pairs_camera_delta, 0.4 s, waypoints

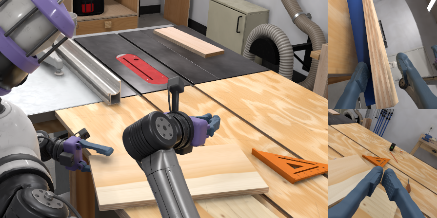R 94 27 1027, 56 -9 82, 82 20 -54, 1. L -153 141 1375, 93 17 -33, 1 -90 -43, 46. Camera 784, 5 -90 -44

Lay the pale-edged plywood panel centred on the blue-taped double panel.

R: position x=-36 y=+10 z=+95 rotation rx=-7.8 ry=-3.4 rz=+6.2 grip=-1 | L: position x=-6 y=-16 z=+31 rotation rx=+0.5 ry=+0.2 rz=-0.4
